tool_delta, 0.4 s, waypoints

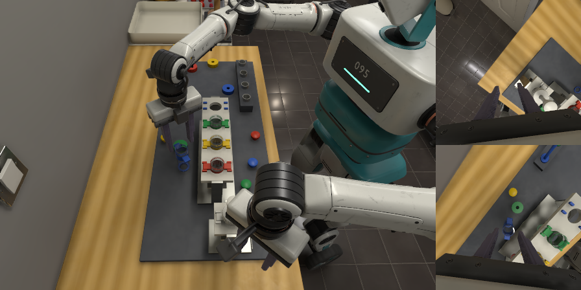R -96 634 501, 1 100 0, 85 0 53, 54. L 85 582 176, 0 100 0, -76 0 65, 50. Base. Camera 777, 1 79 61, 100 -2 0

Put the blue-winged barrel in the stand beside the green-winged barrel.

R501500540501501500500 L500500500
